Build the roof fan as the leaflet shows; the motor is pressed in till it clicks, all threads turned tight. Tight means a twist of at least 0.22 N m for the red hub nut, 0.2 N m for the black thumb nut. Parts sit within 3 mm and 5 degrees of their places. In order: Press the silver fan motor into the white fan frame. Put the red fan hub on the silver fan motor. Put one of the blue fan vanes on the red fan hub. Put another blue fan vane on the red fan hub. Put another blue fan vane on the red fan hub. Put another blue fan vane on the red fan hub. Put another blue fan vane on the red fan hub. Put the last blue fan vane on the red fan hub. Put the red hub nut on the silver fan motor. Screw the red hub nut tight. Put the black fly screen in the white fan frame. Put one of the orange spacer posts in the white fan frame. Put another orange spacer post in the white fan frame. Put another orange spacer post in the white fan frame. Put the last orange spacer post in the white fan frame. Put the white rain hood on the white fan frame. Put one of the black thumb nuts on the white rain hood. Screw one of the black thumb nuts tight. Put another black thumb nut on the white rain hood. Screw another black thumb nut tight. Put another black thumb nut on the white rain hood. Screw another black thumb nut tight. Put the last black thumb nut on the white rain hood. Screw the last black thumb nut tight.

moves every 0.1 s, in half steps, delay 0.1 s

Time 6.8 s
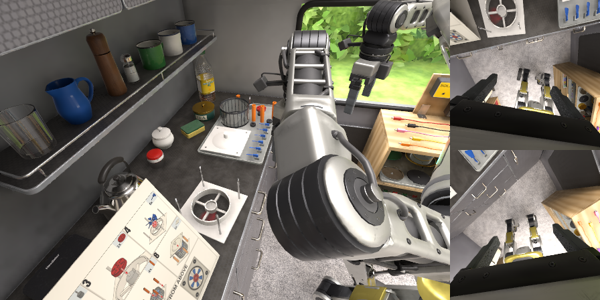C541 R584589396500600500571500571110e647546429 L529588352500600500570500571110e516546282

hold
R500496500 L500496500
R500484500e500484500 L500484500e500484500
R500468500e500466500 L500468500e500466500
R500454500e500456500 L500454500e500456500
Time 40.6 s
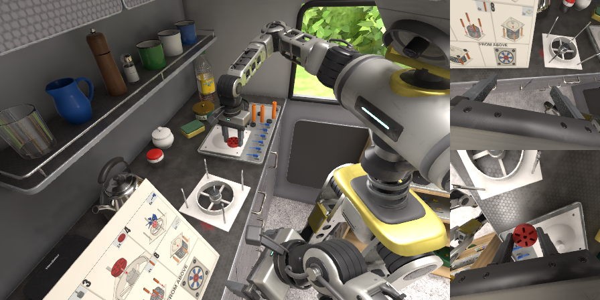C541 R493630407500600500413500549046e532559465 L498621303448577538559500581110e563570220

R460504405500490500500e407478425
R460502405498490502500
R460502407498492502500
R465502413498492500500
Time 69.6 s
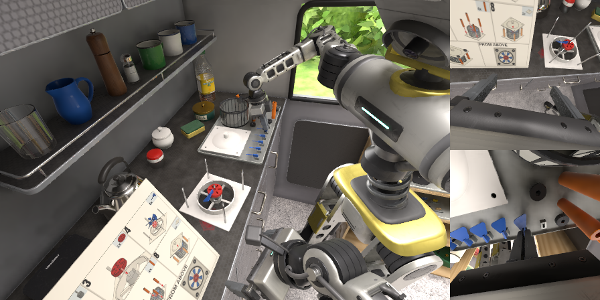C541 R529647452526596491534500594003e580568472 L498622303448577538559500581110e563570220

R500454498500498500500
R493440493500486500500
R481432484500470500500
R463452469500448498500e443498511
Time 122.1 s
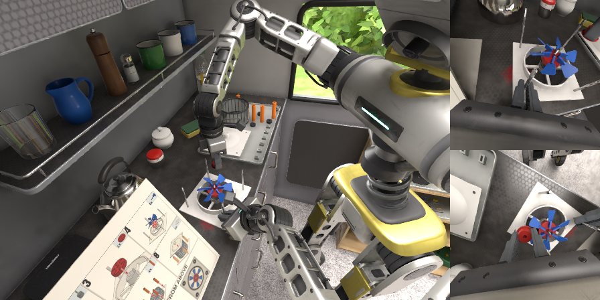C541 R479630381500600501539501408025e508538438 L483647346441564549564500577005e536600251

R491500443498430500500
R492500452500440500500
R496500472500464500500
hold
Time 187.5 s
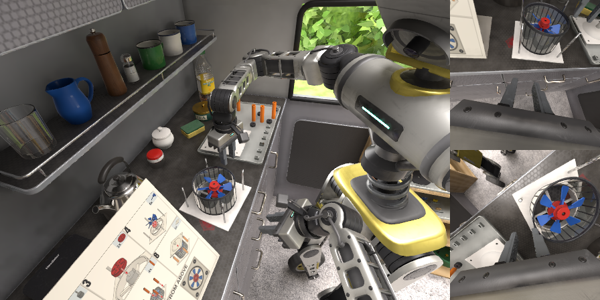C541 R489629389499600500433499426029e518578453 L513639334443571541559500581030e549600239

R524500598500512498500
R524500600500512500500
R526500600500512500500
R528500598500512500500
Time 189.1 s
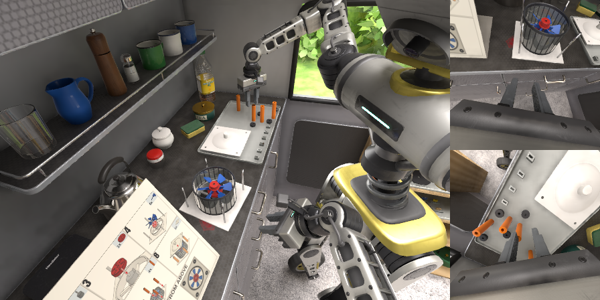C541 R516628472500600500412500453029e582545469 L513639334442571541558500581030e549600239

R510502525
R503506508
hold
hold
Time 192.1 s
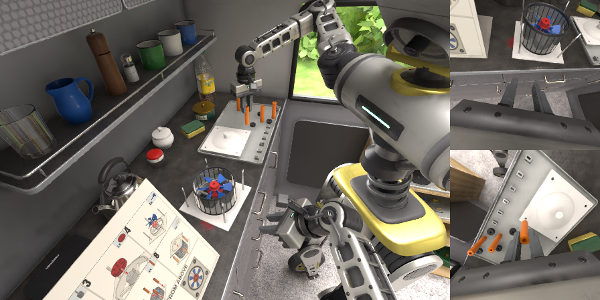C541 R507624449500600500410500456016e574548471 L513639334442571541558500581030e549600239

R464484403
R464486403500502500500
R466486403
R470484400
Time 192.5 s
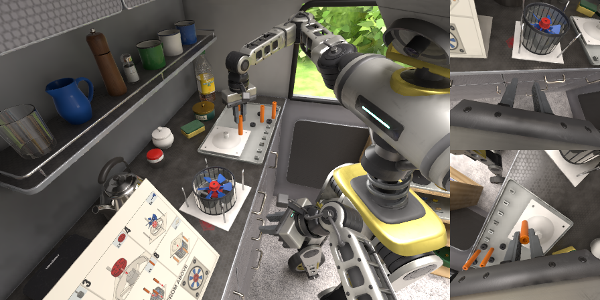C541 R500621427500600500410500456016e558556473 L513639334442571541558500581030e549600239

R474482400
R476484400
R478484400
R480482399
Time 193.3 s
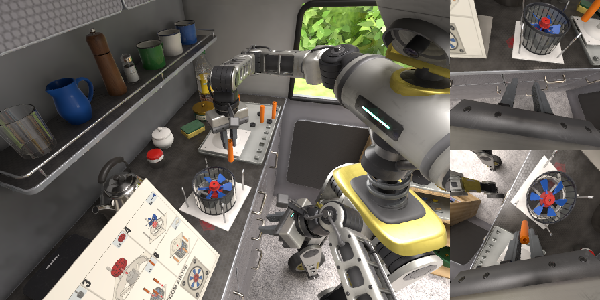C541 R491613383500600500410500457016e515574452 L513639334442571541558500582030e549600239

R481486397e433466421
R482486399498500500500e443470416
R482488399e450480410
R484490403e461476415
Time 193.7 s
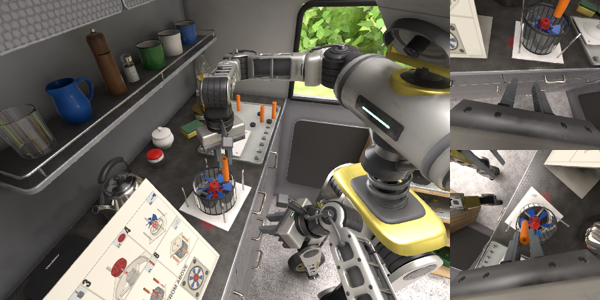C541 R487610361500600500409500458016e500570432 L513639334442571541558500582030e549600239

R487494421e472474426
R489500441
R493506468
R497506490
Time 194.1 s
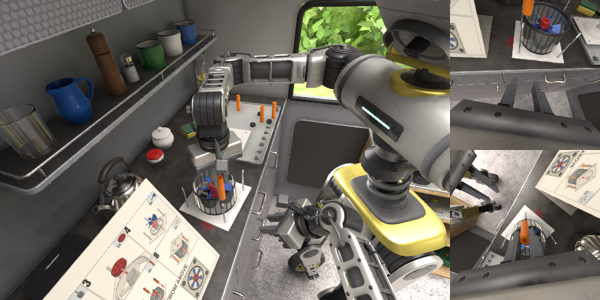C541 R484610345500600500409500458016e494566416 L513639334442571541558500581030e549600239

hold
R500502502
hold
hold
R500510502504500500500
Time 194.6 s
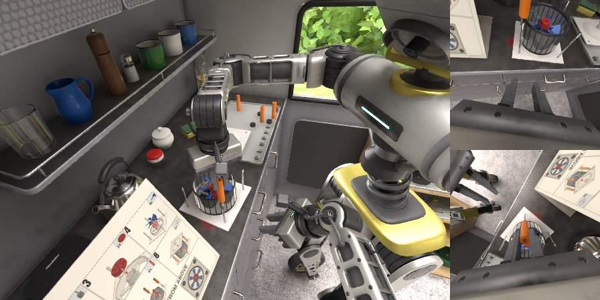C541 R484610344500600500409500458016e494567415 L513639334442571541558500581030e549600239

R500518502508500501500
R500516500508500501500
R500510500
R500508500
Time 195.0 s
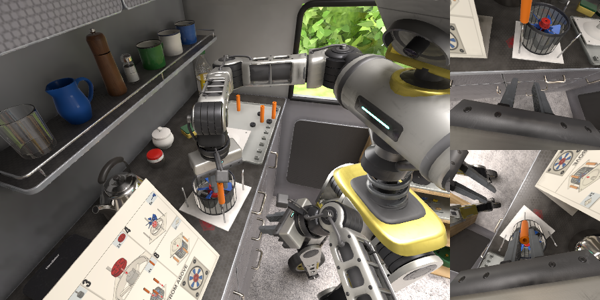C541 R484613345499600504409501458016e493567413 L513639334442571541558500581030e549600239

R500508500
R500508500
R500508502
R500504502
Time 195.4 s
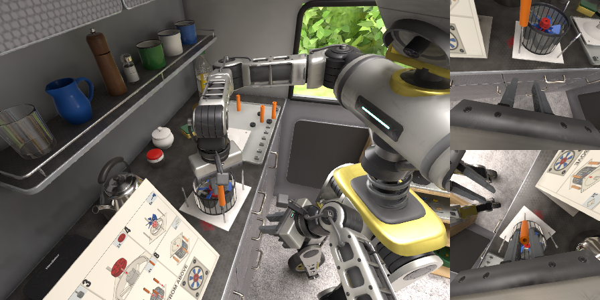C541 R484615344499600504409501458016e493568413 L513639334442571541558500581030e549600239

hold
hold
R500516500
R500534500
R500548500
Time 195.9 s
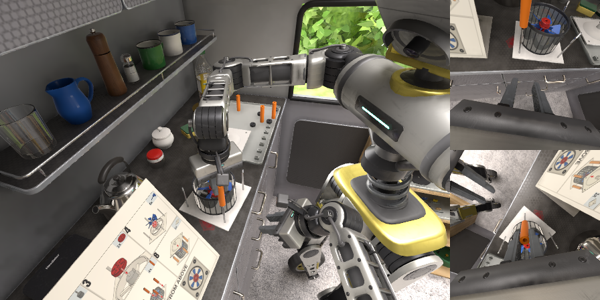C541 R484617345499600504409501458016e494569413 L513639334442571541558500581030e549600239

R500556500
R500560500
R500560500
R500552500
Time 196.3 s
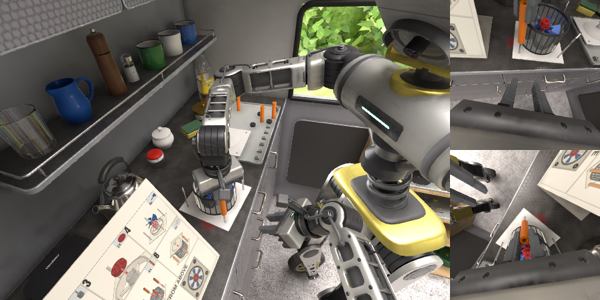C541 R484628345499600504409501458016e494575414 L513639334442571541558500581030e549600239

R500540500
R500528500
R500520500500500500512
R500510500
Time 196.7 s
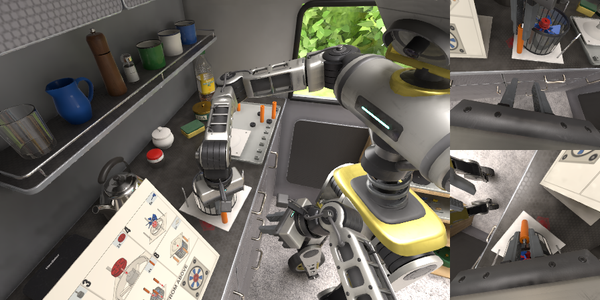C541 R484637345499600504409501458016e495580414 L513639334442571541558500581030e549600239

R500504500
R500500500
hold
hold
R500478500
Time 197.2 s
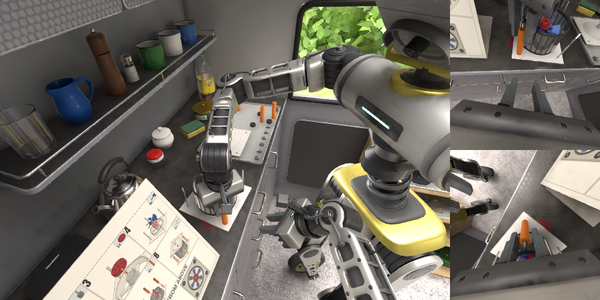C541 R484639345499600504409501458028e495580414 L513639334442571541558500581030e549600239

R500454500
R500432500e492460499
R500426502
R503452518
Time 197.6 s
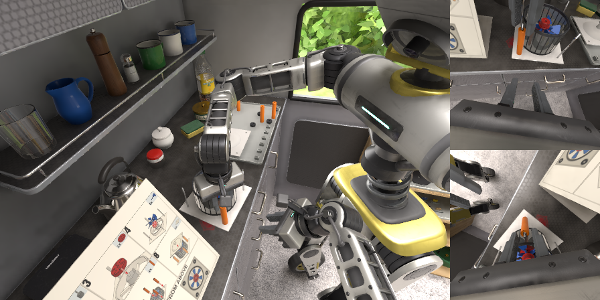C541 R484630345499600504409501458028e495576414 L513639334442571541558500581030e549600239

R507488538
R509504563
R511506583
R514506595
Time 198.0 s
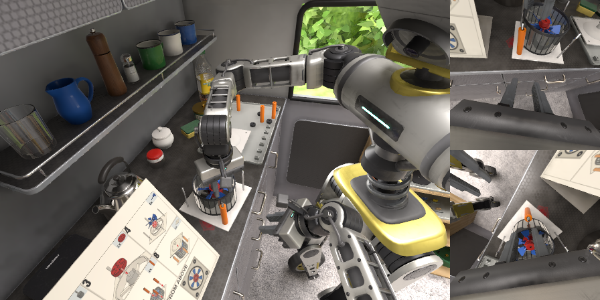C541 R485624353499600504409501458028e496573422 L513639334442571541558500581030e549600239

R517504603498500500500
R517504607
R517504607
R517504605500500498500
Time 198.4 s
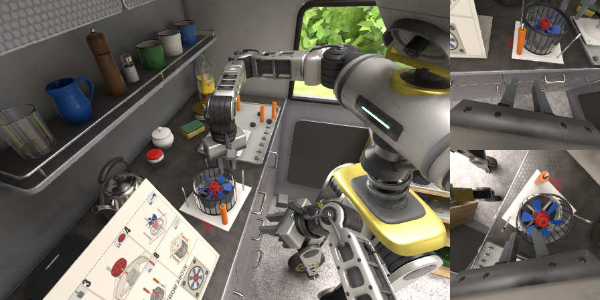C541 R488625375499600503409500458028e507572443 L513639334442571541558500581030e549600239

R517502605
R517502605
R519504607
R523504604
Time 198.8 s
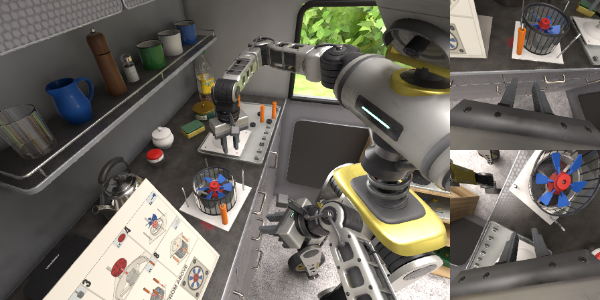C541 R492626398499600503409500458028e525569461 L513639334442571541558500581030e549600239

R527502604498500500500
R533502602
R538502599
R546504596e604472515
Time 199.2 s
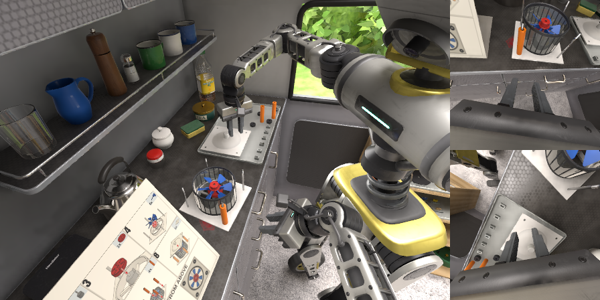C541 R497627421499600501409500458028e548563471 L513639334442571541558500581030e549600239

R552504594500500498500
R554502592
R556502594
R556504592500500500500
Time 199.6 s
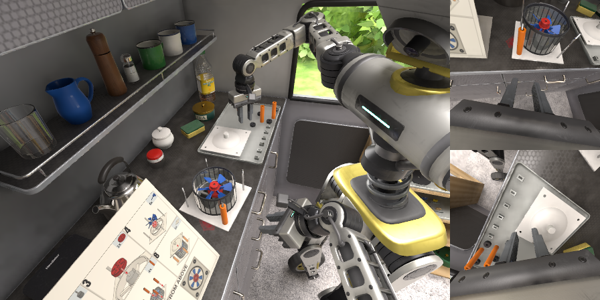C541 R508627442500600501409500458028e571556473 L513639334442571541558500581030e549600239

R556504592e583484481
R556502590
R553502586498500500500
R544502573
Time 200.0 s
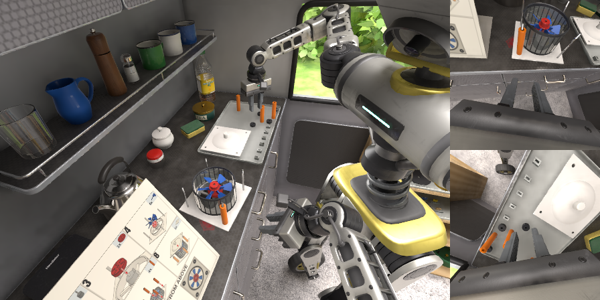C541 R520628462499600500409500458028e589552469 L513639334442571541558500581030e549600239

R533504553
R518506529
R507506509
hold
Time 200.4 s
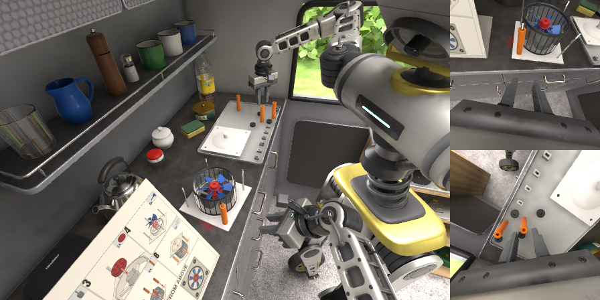C541 R527629474500600500409499458028e595550466 L513639334442571541558500581030e549600239

R498502500
hold
hold
hold
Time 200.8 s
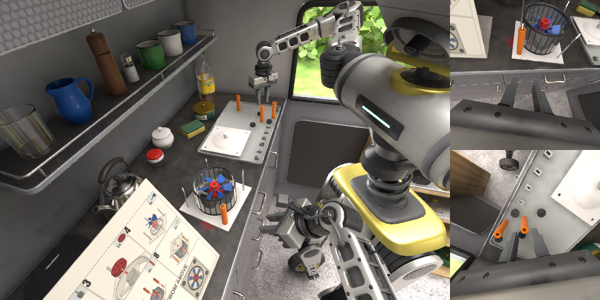C541 R527629474500600500409500458028e595550467 L513639334442571541558500581030e549600239

R500514496
R500528496
R502534498
R502532500
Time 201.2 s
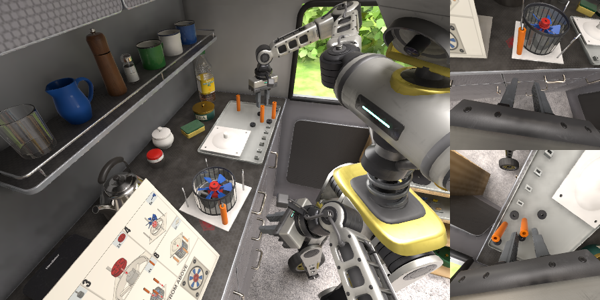C541 R527633474500600500409500458028e594551467 L513639334442571541558500581030e549600239

R500528498
R500522498e494508502
R500512500e496510502
hold
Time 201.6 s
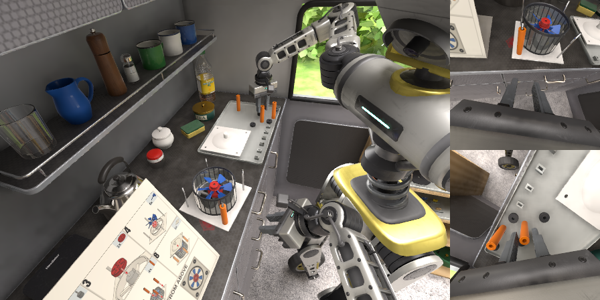C541 R527639473500600500409500458028e592552468 L513640334442571541558500581030e549600239

hold
R500500500500500500472
hold
hold
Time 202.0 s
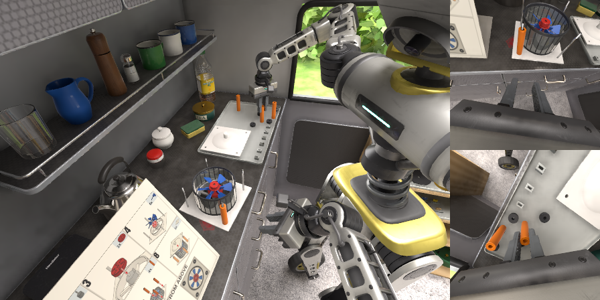C541 R527639474500600500409500458017e592552468 L513639334442571541558500581030e549600239

hold
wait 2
R496482494
R487464483500498500500
R472456458500492500500
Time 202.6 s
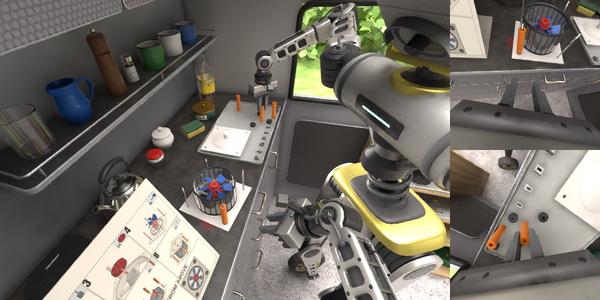C541 R526636473500600500409500458016e592552468 L513639334442571541558500581030e549600239

R456458435500488500500
R447466420500486498500
R443472414500484498500e439518519
R441474413500484500500e433524520
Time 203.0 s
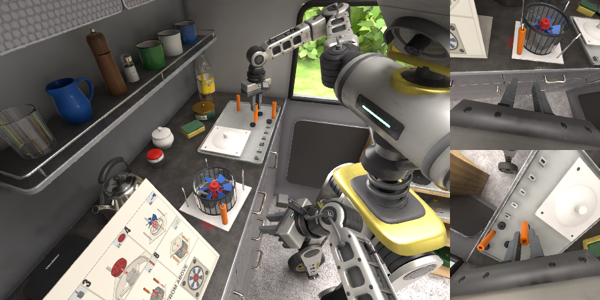C541 R517628458500600500414500449016e587552470 L513639334442571541558500582030e549600239

R441474413500484502500e425522516
R441474413500484500500e413522513
R442476410498484500500
R441476413498484500500
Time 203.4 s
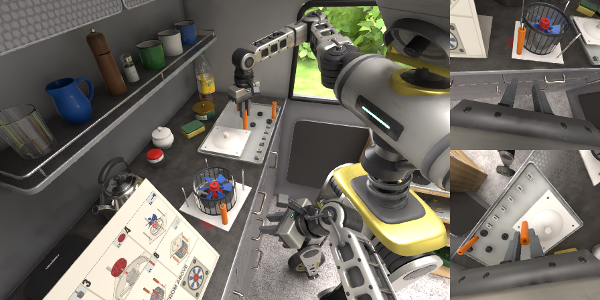C541 R504622438500600500421500439016e569557473 L513639334442571541558500581030e549600239

R443476412500484500500
R441474413500484500500
R441474413500484500500
R441476413498486500500
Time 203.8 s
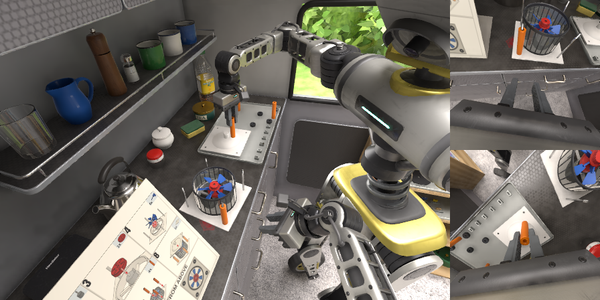C541 R492617419500600500429500430016e546562470 L513639334442571541558500581030e549600239

R443476412498484500500
R443476412500484500500e401508442
R440476411500484502500e408500437
R440482411500484502500
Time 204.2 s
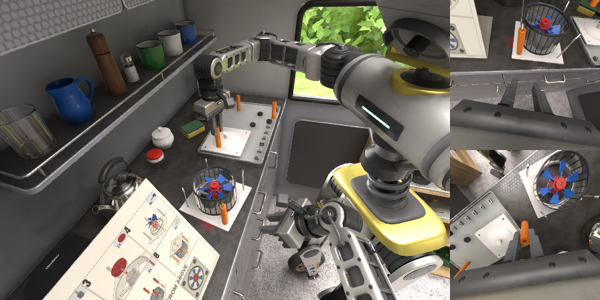C541 R479611400501600500437501422016e523566459 L513639334442571541558500582030e549600239

R440488411500484500500
R440494411500484500500
R440498411500484502500
R441502413498484502500
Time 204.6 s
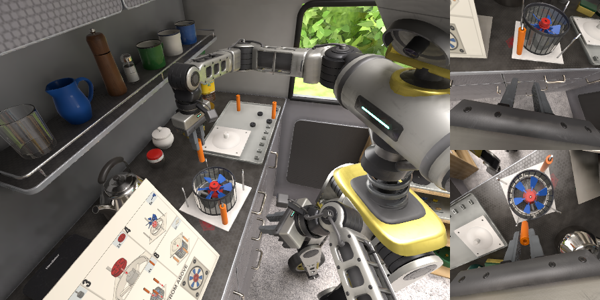C541 R466609380501600501447501415016e506566442 L513639334442571541558500582030e549600239

R443502416498484502500
R452502430500488502500
R463504447500490502500
R480506472
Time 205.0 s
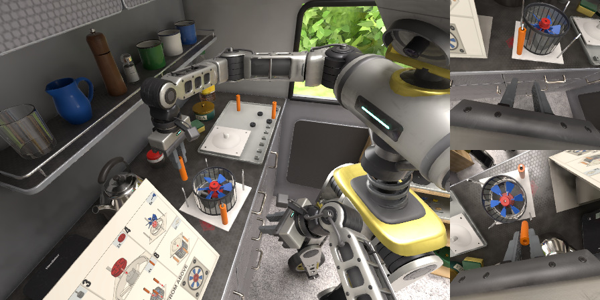C541 R456609363500600501456501410016e496566423 L513639334442571541558500582030e549600239

R493508493
hold
R500502500
hold
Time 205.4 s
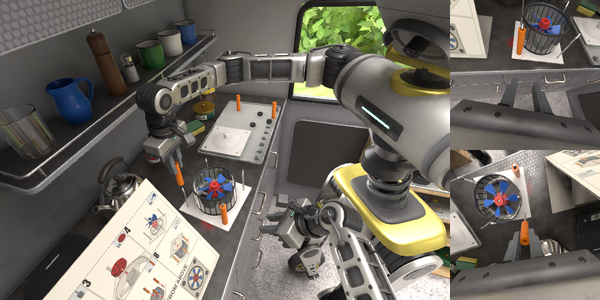C541 R454611361500600500458500409016e495566419 L513639334442571541558500581030e549600239

hold
hold
R502510498
R504516498
R504516498
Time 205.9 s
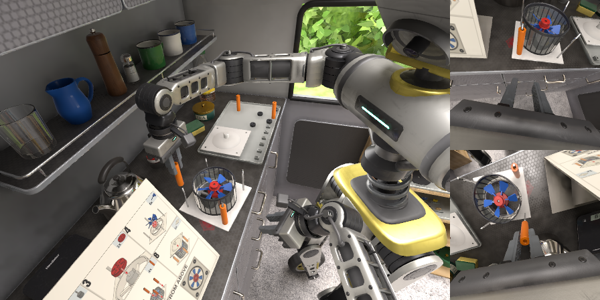C541 R454611360500600500458500409016e495567419 L513639334442571541558500581030e549600239

R500510500
R500508500
R500508500
R500508500e500496502
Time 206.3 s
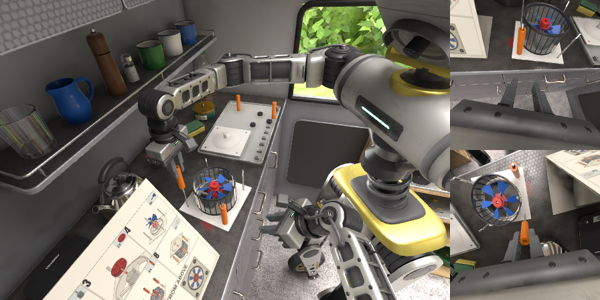C541 R454614360500600500458500409016e495568419 L513639334442571541558500581030e549600239

R500508500
hold
hold
hold
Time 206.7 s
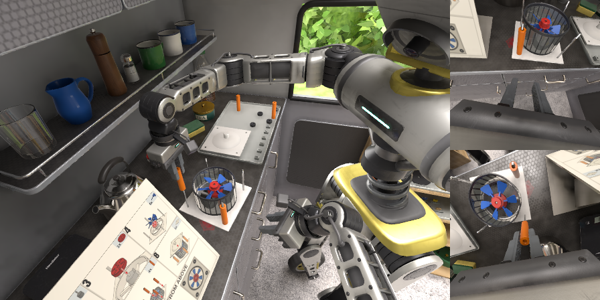C541 R454615360500600500458500409016e495568419 L513639334442571541558500581030e549600239

R500514500
R500532500
R500548500
R500558500
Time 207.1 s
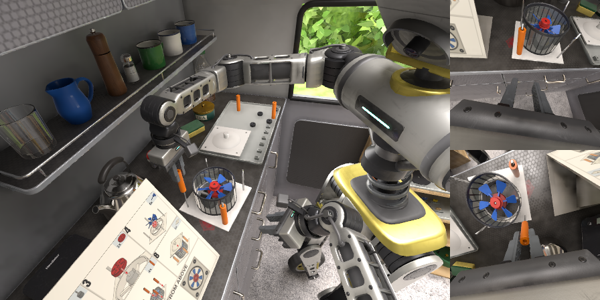C541 R454619360500600500458500409016e495569419 L513639334442571541558500581030e549600239

R500562500
R500560500
R500550500
R500540500
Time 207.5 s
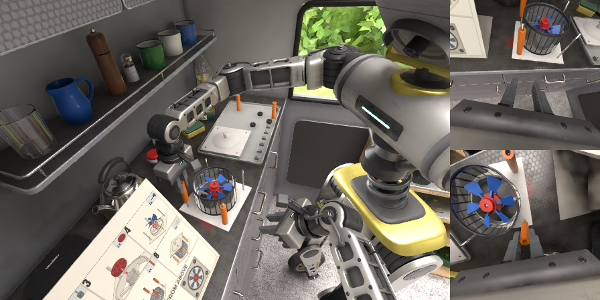C541 R454632360500600500458500409016e496576419 L513639334442571541558500581030e549600239

R500528500
R500520500500500500511
hold
hold
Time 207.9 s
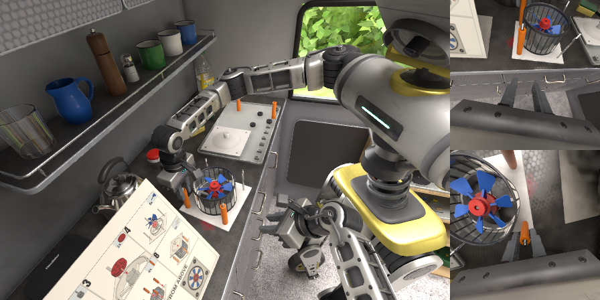C541 R454639360500600500458500409027e496579418 L513639334442571541558500581030e549600239

hold
hold
R500500500
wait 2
R500478500
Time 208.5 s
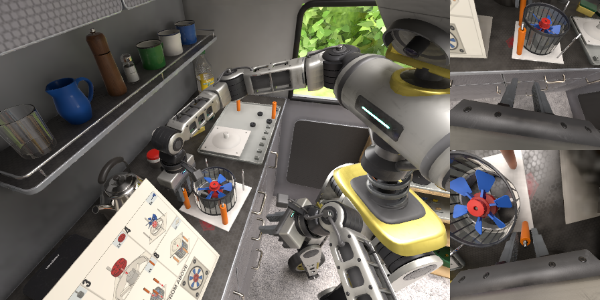C541 R454639360500600500458500409027e496579418 L513639334442571541558500581030e549600239

R500454500
R502430504e497464510
R509420513500502500500e500460520
R530442544500508498500e514474551
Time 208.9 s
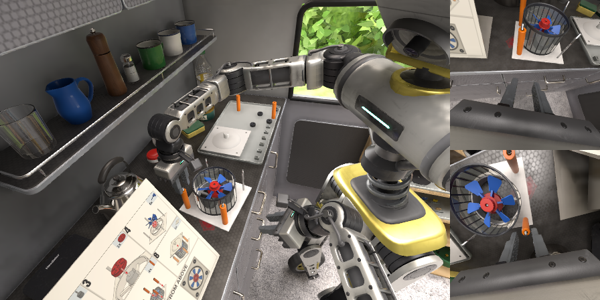C541 R455627361499600500458500409027e496575420 L513639334442571541558500581030e549600239

R550478572500514498500
R559500587500518500500
R562508589500518500500
R561510587500518498500
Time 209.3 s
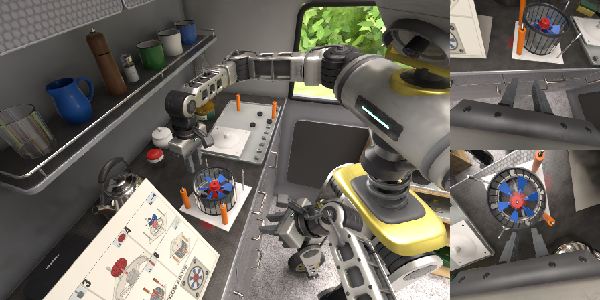C541 R465623376499600500448500414027e502572435 L513639334442571541558500581030e549600239

R561510587500518498500
R562508589500516498500
R562506589500516500500
R561506587500518500500
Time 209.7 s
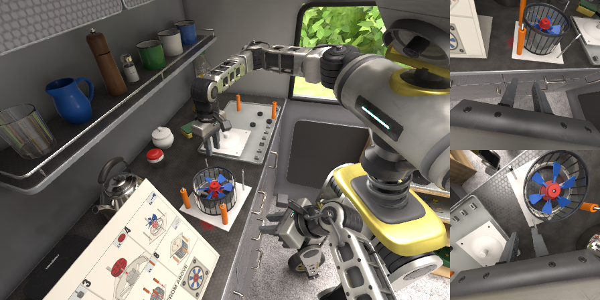C541 R478624396500600500438499422027e517571454 L513639334442571541558500581030e549600239

R561504587500518498500
R562504589502518498500
R562504589502518500500
R561504587500516500500
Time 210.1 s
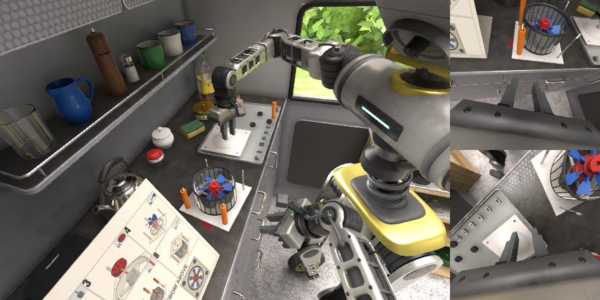C541 R492625415500600500427500431027e537566467 L513639334442571541558500581030e549600239

R561504587500516498500
R561504587500518498500
R563504585500518500500e611468503
R565504585500518500500
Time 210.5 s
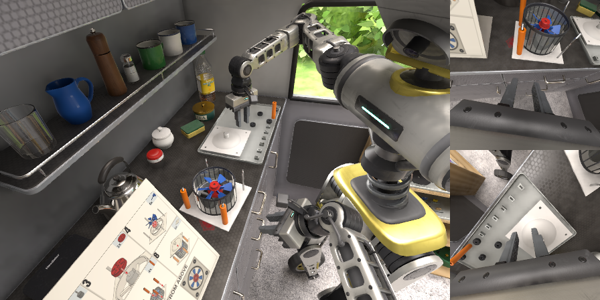C541 R505626435500600500419500441027e561557473 L513639334442571541558500581030e549600239

R565504585500518500500
R567504585502518498500
R569504583502516498500e588476475
R571504580500516500500e582482469
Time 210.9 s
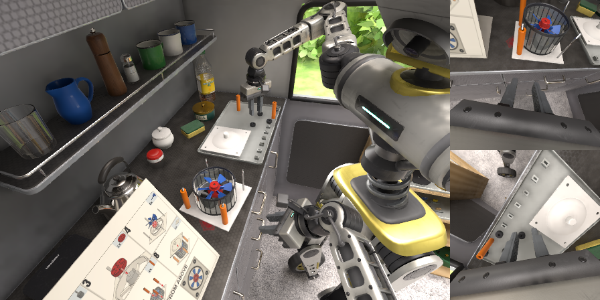C541 R519627453500600500412500453027e584551470 L513639334442571541558500581030e549600239

R569504581500518500500e572484468
R569504581500518500500e561488467
R565502577500516500500e548494472
R555502564502514500500
